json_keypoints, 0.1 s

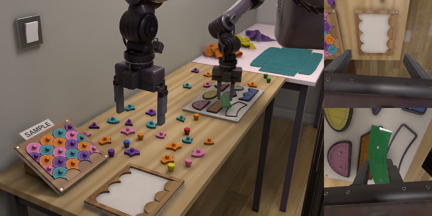R 279 -198 57, 0 0 -100, -100 0 0, 35. L 463 409 236, 0 0 -100, -93 36 0, 110. Base. Camera 251 1197 609, 18 -90 -40, -98 -20 1
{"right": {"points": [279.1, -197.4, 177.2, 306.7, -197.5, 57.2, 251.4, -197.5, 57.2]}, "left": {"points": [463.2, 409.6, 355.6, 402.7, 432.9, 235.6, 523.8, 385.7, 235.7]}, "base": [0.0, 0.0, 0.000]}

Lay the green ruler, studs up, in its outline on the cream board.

{"right": {"points": [259.3, -194.4, 176.3, 269.1, -196.1, 56.3, 248.9, -193.1, 56.3]}, "left": {"points": [463.4, 409.9, 355.4, 402.9, 433.1, 235.3, 524.0, 385.9, 235.5]}}
